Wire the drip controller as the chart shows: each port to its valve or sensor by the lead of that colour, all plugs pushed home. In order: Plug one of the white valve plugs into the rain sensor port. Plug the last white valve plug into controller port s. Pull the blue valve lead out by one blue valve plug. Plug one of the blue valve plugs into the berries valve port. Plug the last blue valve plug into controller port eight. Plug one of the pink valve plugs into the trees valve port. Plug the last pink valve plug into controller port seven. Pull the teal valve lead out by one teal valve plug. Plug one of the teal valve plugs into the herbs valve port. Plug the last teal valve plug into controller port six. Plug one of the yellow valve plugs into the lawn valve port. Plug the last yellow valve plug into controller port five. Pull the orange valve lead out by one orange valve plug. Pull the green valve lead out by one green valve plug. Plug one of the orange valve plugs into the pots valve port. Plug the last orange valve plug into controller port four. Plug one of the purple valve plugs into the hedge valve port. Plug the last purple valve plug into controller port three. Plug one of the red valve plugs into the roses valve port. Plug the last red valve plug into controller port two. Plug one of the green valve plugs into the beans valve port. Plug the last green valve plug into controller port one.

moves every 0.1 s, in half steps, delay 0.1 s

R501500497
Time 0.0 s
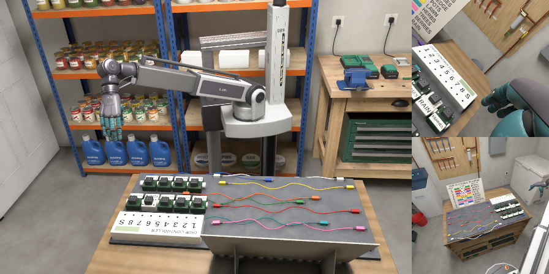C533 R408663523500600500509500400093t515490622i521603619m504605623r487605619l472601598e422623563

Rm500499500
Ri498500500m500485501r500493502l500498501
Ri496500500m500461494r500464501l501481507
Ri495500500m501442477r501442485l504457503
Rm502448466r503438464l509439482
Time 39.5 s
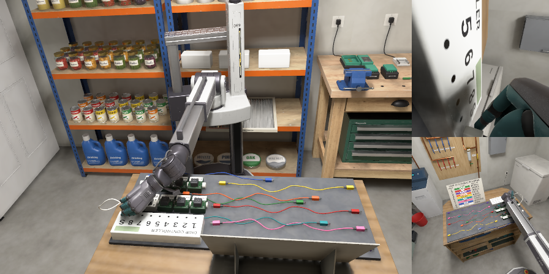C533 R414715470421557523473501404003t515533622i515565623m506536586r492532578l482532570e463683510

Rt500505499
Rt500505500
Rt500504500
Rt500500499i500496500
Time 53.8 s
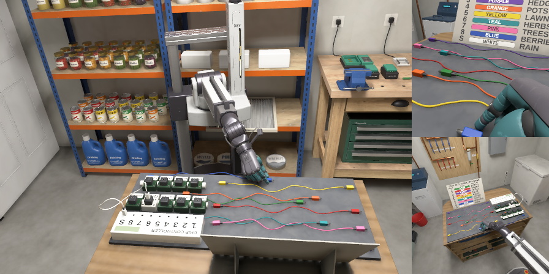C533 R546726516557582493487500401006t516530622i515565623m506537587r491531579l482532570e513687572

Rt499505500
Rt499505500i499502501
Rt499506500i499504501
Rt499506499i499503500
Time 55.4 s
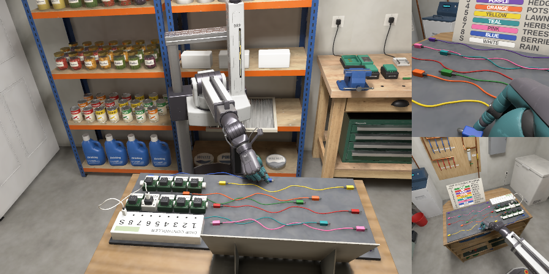C533 R546727516557582493487500401000t517539622i516560622m506535583r492531575l483531566e513687572

Rt501521491i503481494m501499496r500499496l501499496
Rt501520491i503482494m500499496r500499496l501499496
R499498498t501519492i503484495m500499496r500499496l500499496
R504484499t501522490i503480494m500499496r500499496
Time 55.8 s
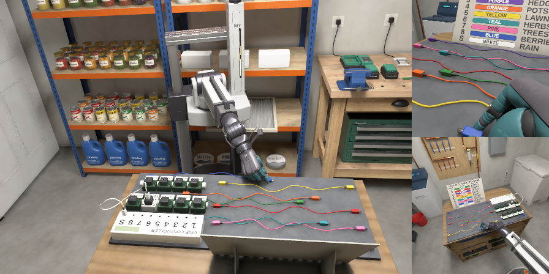C533 R546726516557582493487500401000t517539622i516561622m507534579r492529571l484530561e513687572

R508464497t501518492i503483495m500499496r500499496l500500498
R516434496m500499496r500499496l500501498
R521412494m500499496r500500496
R530400494t502520491i503480494m500499496
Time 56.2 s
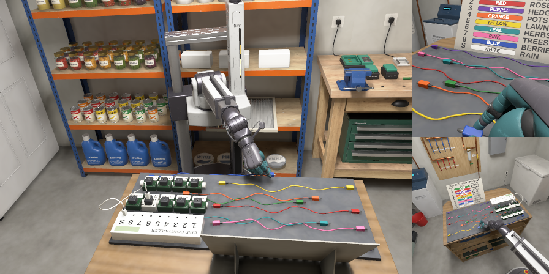C533 R548716516557582493487500401000t516539622i516562622m507533575r492528567l483531557e514681572

R538402493t502523489i503477492m500500496
R552412492t503526487i504473490r500501497
R564422490t504530484i506470488
R580436486t505533481i507467485
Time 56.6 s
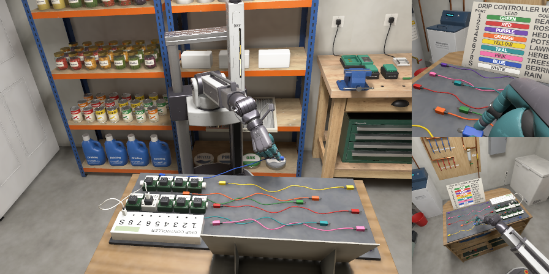C533 R558697515556582493487500401000t516539622i516561622m507532571r492529565l483531557e522664570

R590452485t505535479i507464483
R596470485
R598484484
R602498483
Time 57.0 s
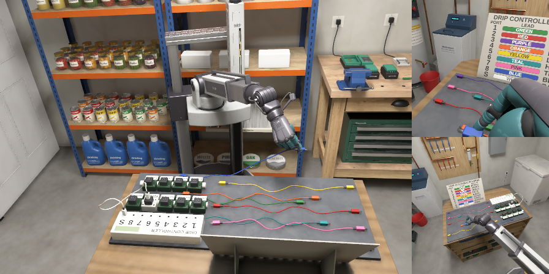C533 R575688512556582493487500401000t516540622i516561622m507532570r492529564l483531556e538655566

R603508484
R599522486
R591538487
R572560487
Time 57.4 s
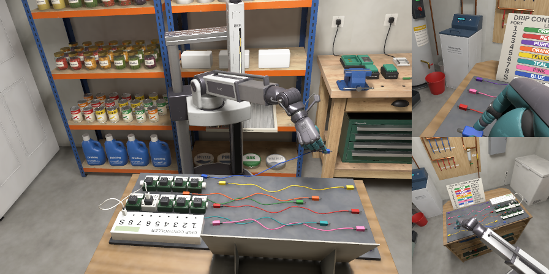C533 R599691509556582493487500401000t516540622i516561622m507532570r492529564l483531556e557656562

R552580490
R530596494
R512602498
R502598499
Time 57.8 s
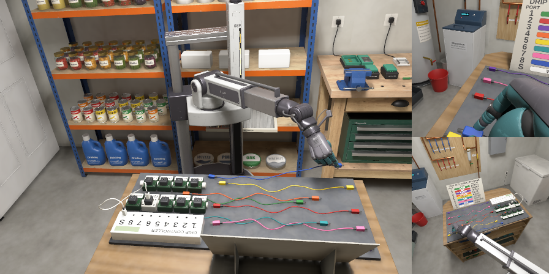C533 R610708508556582493487500401000t516540622i516561622m507532570r492529564l483531556e568669560

R499586498t506536478
R499564498t505533481i506468486m500500499
R497542499t505530484i505471488
R498522501t504527486i504474490
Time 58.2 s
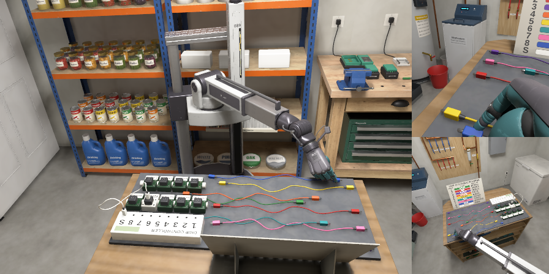C533 R610724508557582492487500401000t516540622i516561622m507533570r492529564l483531556e568685560

Rt503518492i503483495r499500498l501500500
hold
hold
Rr500500499l500500501
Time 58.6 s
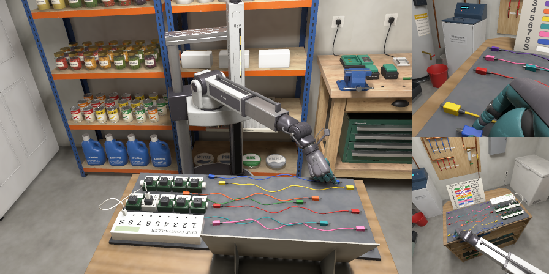C533 R610727508557582492487500401000t517539622i517562622m507532570r492529564l483531556e568687560

hold
R497498499
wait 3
Rt501509497i500491498
Rt500501500i500501500r499500500
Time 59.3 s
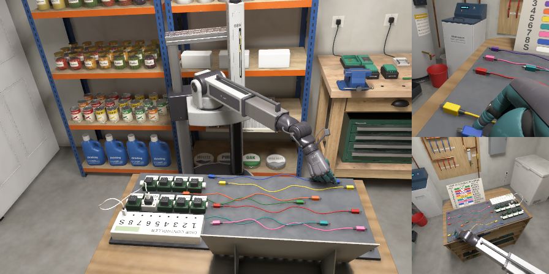C533 R610726508557582493487500401000t517539622i517561622m507532570r492529564l483531556e568687560

Rt500499500r499500500
Rr500500499
Rt500499499i500501500r501500500
hold
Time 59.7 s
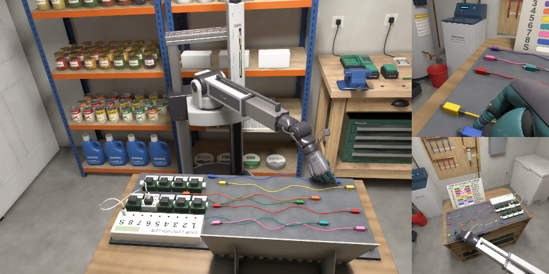C533 R610726508557582493487500401000t517537623i517563623m507532570r492529564l483531556e568687560

Rt500495499i499505500m500500501l500500501
Rt499492500i499506501m500501508r499501505l500500502
Ri499504500m500502509r499501506l500500508
Rt499496500i499501500m500501507l500501510
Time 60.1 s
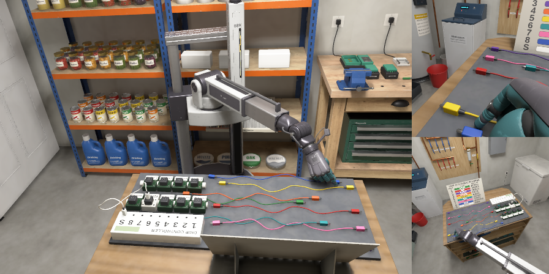C533 R610726508557582492487500401002t517533622i516567623m507533571r493529565l483531557e568687560

Ri499498500m500500507r499501504l500501506
Ri499498500m500501506r500501503l500501505
Rt499500500m500501506r500501503
Ri500499500m499503505r500501503
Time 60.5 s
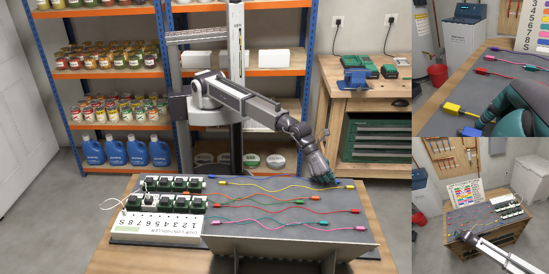C533 R610726508557582492487500401006t516529622i515567623m507534582r492531573l482532566e568687560

Rr499501503l500501502
R497488499501500504500l500501502
R499470498504502511500r500500502l500501502
R491446499506502521500
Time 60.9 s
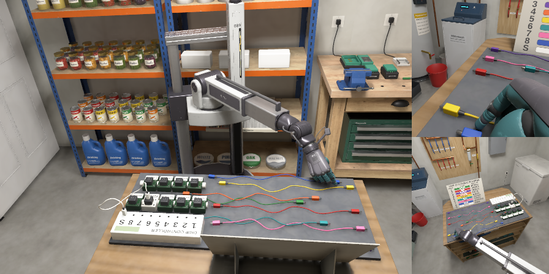C533 R610725508555583493487500401007t515529622i515566623m506536586r491532577l482532568e568686560

R473424503506502530500
R445422507508502533500l500500501
R419440512508504535500
R403462514508504535500
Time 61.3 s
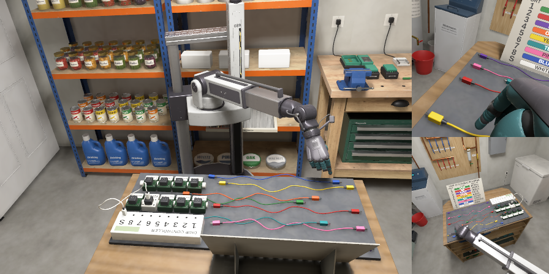C533 R602711509536593496484502401007t515529622i515566623m506536586r492531578l482533569e571670559

R397476514508502535500l501500501
R392486513510502535500
R392492513511504536500
R393496515509504537500l500500501
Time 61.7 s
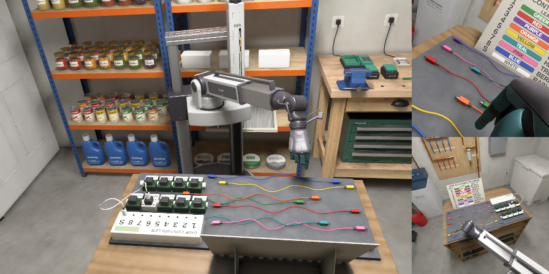C533 R579706512512599501482503402007t515529622i515566623m506536586r492531578l482532570e563661561

R393498515509504537500
R393500515508504535500
R392502513508504535500
R390504514509502537500
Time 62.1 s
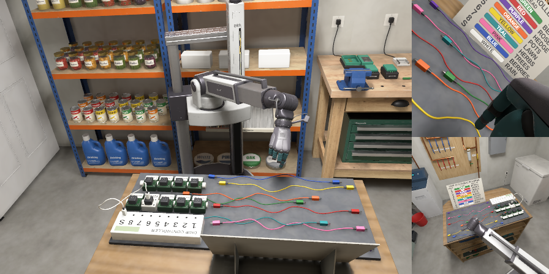C533 R556705515487599506478503403007t515529622i515566623m506536586r492531578l482532570e554659562

R390504514509502537500
R392504513509504537500
R393508515509504537500
R391512516508504535500
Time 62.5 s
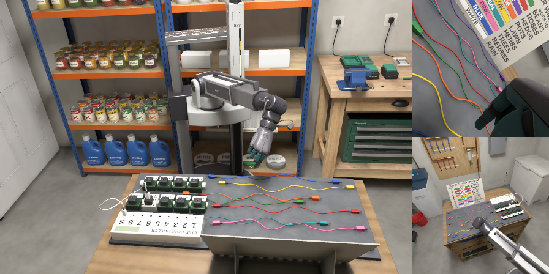C533 R533706519463592512475503403007t515529622i515566623m506536586r492531578l482532570e546661562

R391514516508504535500
R393520515509504537500
R395530516511504536500
R405542515509502537500
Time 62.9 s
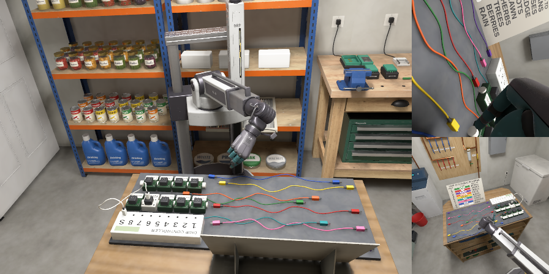C533 R511709522442579519472502404007t515529622i515566623m506536586r492531578l482532570e537668563

R422556513508502535500
R444558509508502533500
R466550506508502527500
R484534504504502518500
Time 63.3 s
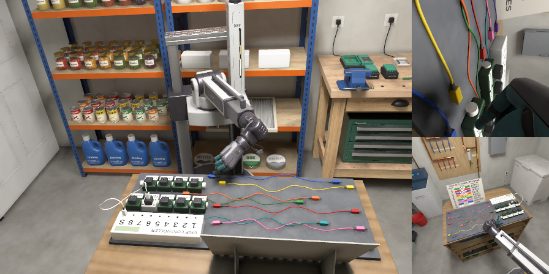C533 R496717525427564523470500405007t515529622i515566623m506536586r492531578l482532570e531683564

hold
R497504499501500502500
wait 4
R497502499
hold
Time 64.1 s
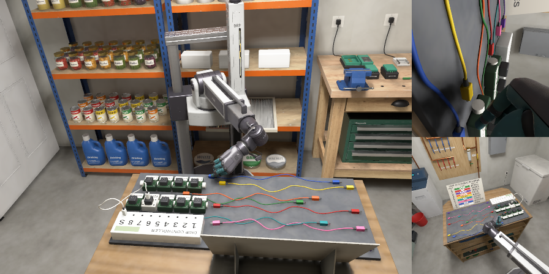C533 R494721525422557525469500405007t515529622i515566623m506536586r492531578l482532570e531689563

hold
hold
R496506501
R492512503500498500500
R492518503500496500500
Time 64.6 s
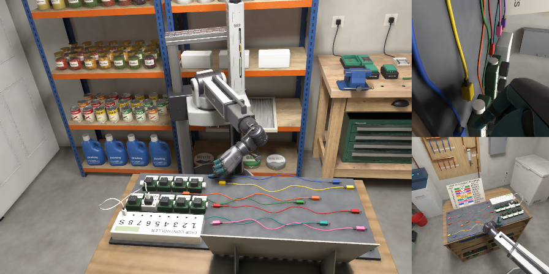C533 R494722525422557525469500405007t515529622i515566623m506536586r492531578l482532570e531689564

R492522503500496500500
R494518502
R498512501500498500500
R499506498
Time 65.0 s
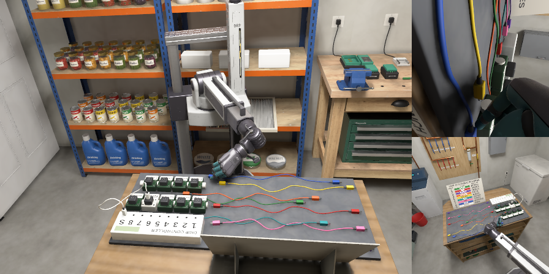C533 R493726526421557523471500404007t515529622i515566623m506536586r492531578l482532570e530693565

hold
R497502499
hold
Rt500501500i500498500
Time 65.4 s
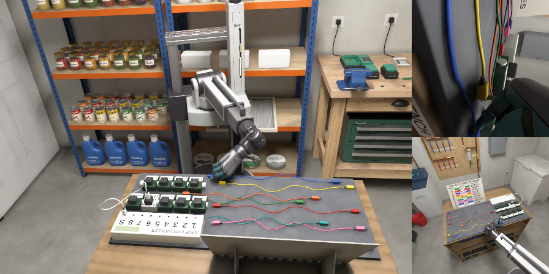C533 R493727526421557523472500404007t515529622i515566623m506536586r492531578l482532570e530693566

Rt500505500i500495499
hold
Rt500505500
Rt500504500i500501500
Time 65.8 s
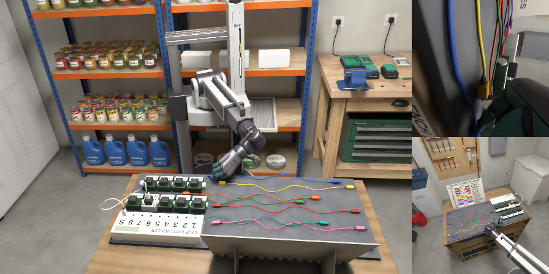C533 R493727526421557523472500404001t515533622i516562622m506536586r492531578l482532570e530694566

Rt500504500i500502501
Rt500504500
Rt500504500
Rt500504500i500498500
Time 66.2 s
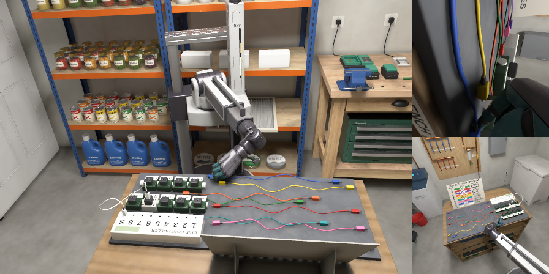C533 R493727526421557523472500404000t515537622i516564623m506536586r492531578l482532570e530693566

Rt500499500i500495499
Rt501506498i501494499
Rt502520490i503480494m501498497r500499496l501500497
Rt505533481i506470488m501498496l502499496
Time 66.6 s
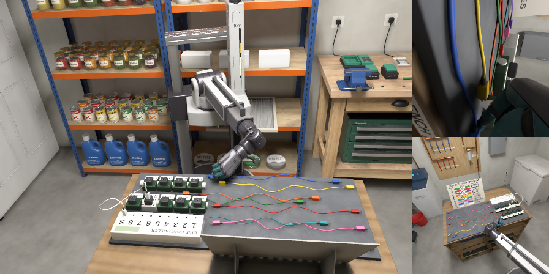C533 R493727526421557523472500404000t515538622i516562622m506537587r492531578l482532570e530693566

Rt506535479i507465485m500498496r500499496
Rm500498496r500499496l502499496
Rt505533480i507465484m500498496r500499496l501499496
Rm500498496r500499496
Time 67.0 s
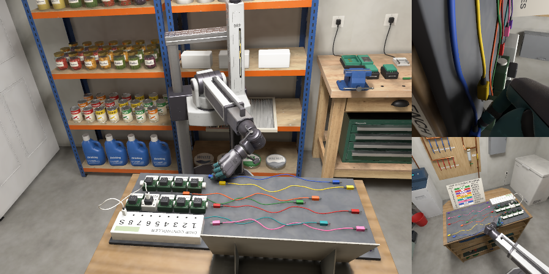C533 R493727526421557523472500404000t515540622i516561622m506535583r492530573l483531565e530693566

Rm500498496r500499496l501500496
Rm500498496r500499496l501500496
R499496498
R499482498m501499496r500499496l500500497
R498464501
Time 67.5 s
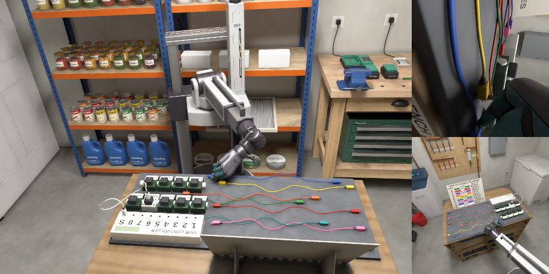C533 R493726526421557523472500404000t515540621i516561622m506534581r492529569l483530560e530693566

R496434501499500492500m501499496r500500496
R495410498496500482500m500499496l500501499
R487398492492500471500
R478398485490500465500m500499496r499501497
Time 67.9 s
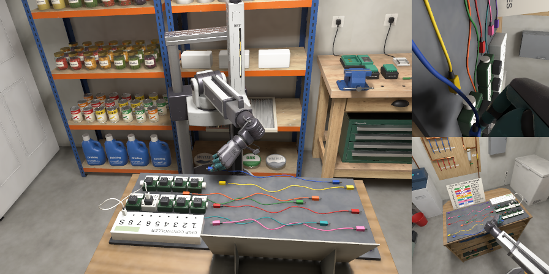C533 R493714526425562522472500404000t515540621i516561622m507534578r492528565l483531557e528681566

R464406470489500464500m500499496l501500500
R450422456490500465500
R435446443490500465500m500499496r500500499
R426468435487500464500
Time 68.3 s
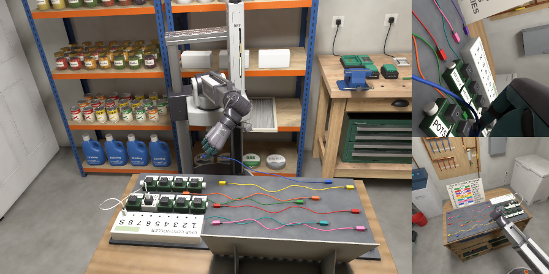C533 R487695520444581517472501404000t515540621i516561622m507533573r492529564l483531556e515658563

R419484433487500464500
R413494436487500464500
R409498441487500464500
R405500449488500462500
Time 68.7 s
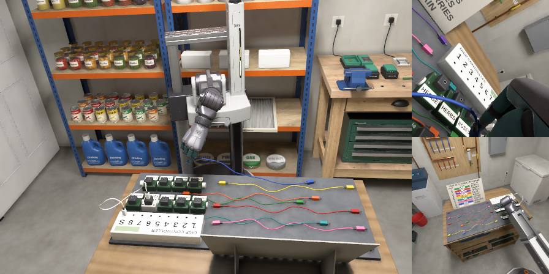C533 R472691507467594511472501404000t515540621i516561622m507532571r492529564l483531556e492649553

R400502457488500462500
R396502465487500464500
R394502472487500464500
R392504477489500464500
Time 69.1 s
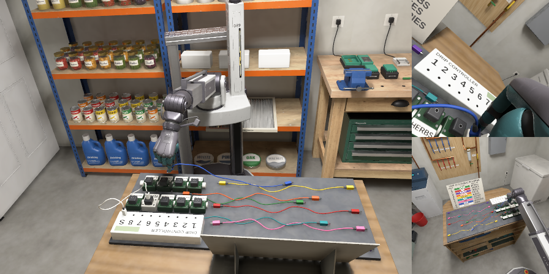C533 R452691497493600503472501404000t515540621i516561622m507532571r492529564l483531556e464647547

R391506482488500462500
R394512483487500462500
R397522484487500464500
R402534486489500464500
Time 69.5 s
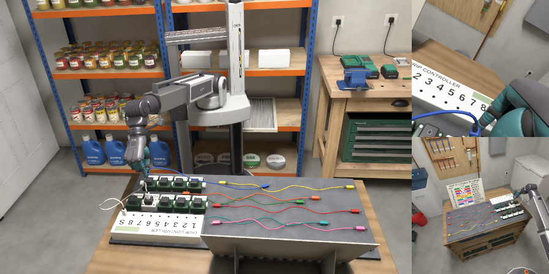C533 R431692492521598495473501404000t515540621i516561622m507532571r492529564l483531556e434649545

R425554491489502464500
R454566495489502464500
R478560499491500469500
R491544499492500477500
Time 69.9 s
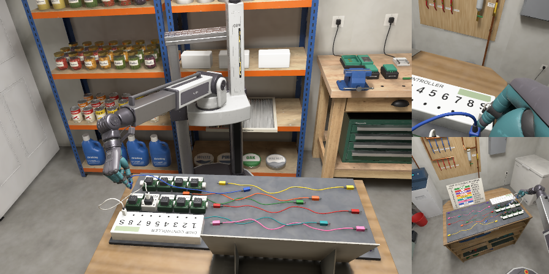C533 R416702490546588488473501404000t515540621i516561622m507532571r492529564l483531556e410662545

R497522499496500489500
hold
R502500499
hold
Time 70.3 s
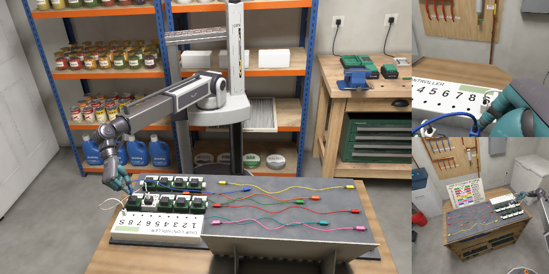C533 R415707490555582485473501404000t515540621i516561622m507532571r492529564l483531556e405670546

hold
hold
R502498499
R504498499
hold
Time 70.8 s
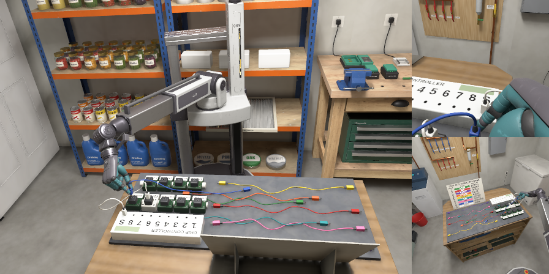C533 R415707490555582485473501404000t515540621i516561622m507532571r492529564l483531556e406670546

hold
hold
R499506503497500497500
R499512503495500493500
R499512503496500495500
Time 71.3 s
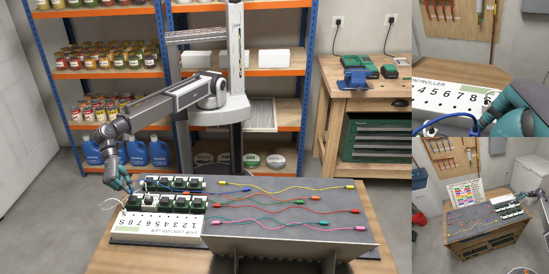C533 R415707490555582485473500404000t515540621i516561622m507532571r492529564l483531556e406671546

R500508500
R502508499
R502510499
R502508499
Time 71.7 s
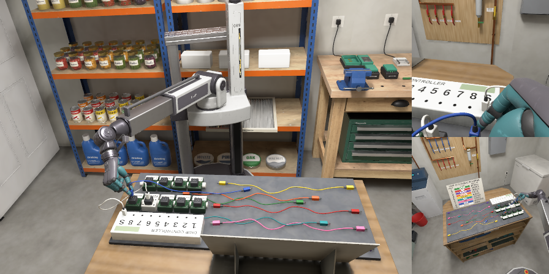C533 R415709490557580483473499404000t514540621i516561622m507532571r492529564l483531556e405674547

R502508499
R502510499t507533480m500501499
hold
R501508497
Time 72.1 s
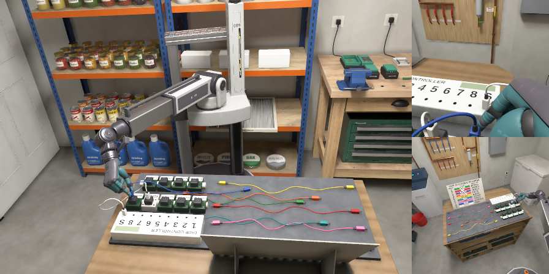C533 R415711490557580483473499404000t515540621i516561622m507532571r492529564l483531556e405675547

hold
hold
hold
R502510499
R502512499
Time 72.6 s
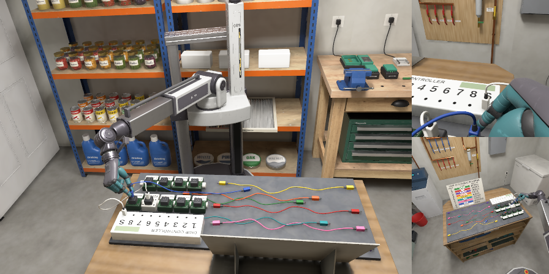C533 R415711490557580483473499404000t516540621i516561622m507533570r492529564l483531556e405675547

R502514499
R504514499
R504516499
R504516499
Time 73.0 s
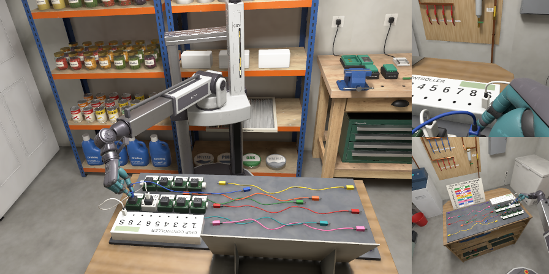C533 R415711490557580483473498404000t516540621i516561622m507533570r492529564l483531556e405676547

R504518499t505532481
R504520499
R504516499
R504516501
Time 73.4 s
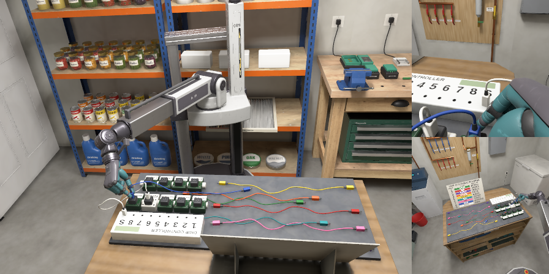C533 R415713490557580483473498404000t516541621i516562622m507533570r492529564l483531556e405677547

hold
R506516498
R506512498
R504508499
R504508499
R504508499
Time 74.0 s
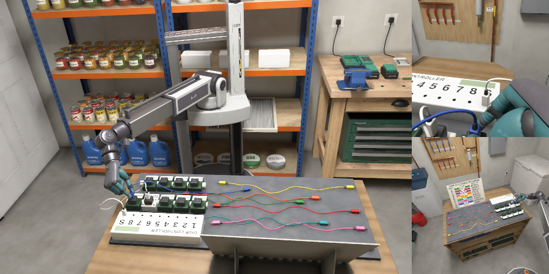C533 R415713490557580483473498404000t517541621i516562622m507533570r492529564l483531556e405677547

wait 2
R504504499t502517492i503481494
R501502497t501500500i501500500r500500499l500500499
R501502497t500499500i500501500r500500501l500500501
Rr500500501l500500501
